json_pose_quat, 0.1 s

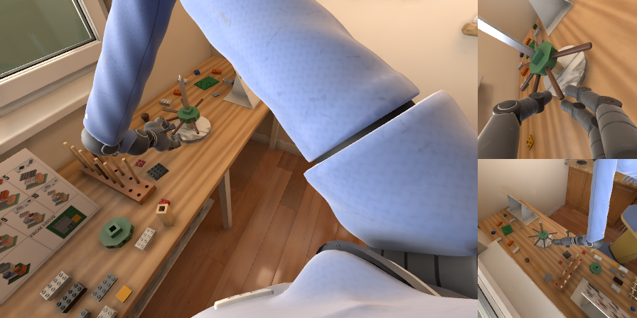R 831 -39 99, 70 -41 -59, -69 -17 -70, 18, tips 0 -21 177, 15 22 178, -15 16 177. Base. Camera 128 -33 689, 59 -26 -76, -40 -91 0
{"arm": {"position": [0.831, -0.039, 0.099], "rotation": [0.118, -0.626, 0.634, -0.440], "gripper": 0.018, "thumb": [0.000, -0.021, 0.177], "index": [0.015, 0.022, 0.178], "middle": [-0.015, 0.016, 0.177]}, "base": [0.000, 0.000, 0.000]}

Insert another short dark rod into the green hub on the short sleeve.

{"arm": {"position": [0.829, -0.039, 0.101], "gripper": 0.017, "index": [0.015, 0.020, 0.178], "middle": [-0.015, 0.019, 0.178]}}
